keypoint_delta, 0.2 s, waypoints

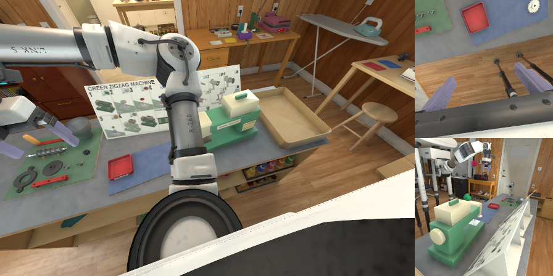R -392 278 183, 0 100 0, 96 0 28, 110. Base. Camera 671, 0 80 60, 100 0 0

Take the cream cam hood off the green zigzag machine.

R498501499501499501501499501 B500491500
